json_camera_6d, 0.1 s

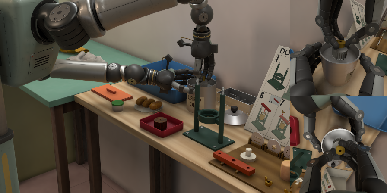R 204 -71 1742, 5 89 45, 48 -41 77, 19, tips 0 -15 144, 23 9 144, 0 23 148, -23 9 144. L 188 -43 1766, 98 17 -12, -18 39 -90, 101, tips 0 63 145, 23 -52 146, 0 -56 146, -23 -55 146. Base. Camera 1584, -2 -92 -38
{"right": {"position": [0.204, -0.071, 1.742], "rotation": [-0.876, -0.175, 0.449, 0.479, -0.414, 0.774], "gripper": 0.019, "thumb": [0.000, -0.015, 0.144], "index": [0.023, 0.009, 0.144], "middle": [0.000, 0.023, 0.148], "ring": [-0.023, 0.009, 0.144]}, "left": {"position": [0.188, -0.043, 1.766], "rotation": [0.107, -0.907, -0.408, -0.179, 0.386, -0.905], "gripper": 0.101, "thumb": [0.000, 0.063, 0.145], "index": [0.023, -0.052, 0.146], "middle": [0.000, -0.056, 0.146], "ring": [-0.023, -0.055, 0.146]}, "base": [0.000, 0.000, 0.000]}

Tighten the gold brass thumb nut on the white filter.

{"right": {"position": [0.202, -0.072, 1.744], "rotation": [-0.569, -0.310, 0.761, 0.818, -0.302, 0.489], "gripper": 0.005, "thumb": [0.000, -0.004, 0.140], "index": [0.023, 0.009, 0.144], "middle": [0.000, 0.006, 0.143], "ring": [-0.023, 0.009, 0.144]}, "left": {"position": [0.189, -0.043, 1.766], "rotation": [0.105, -0.906, -0.410, -0.179, 0.388, -0.904], "gripper": 0.086, "thumb": [0.000, 0.060, 0.145], "index": [0.023, -0.052, 0.146], "middle": [0.000, -0.055, 0.147], "ring": [-0.023, -0.053, 0.147]}, "base": [0.000, 0.000, 0.000]}
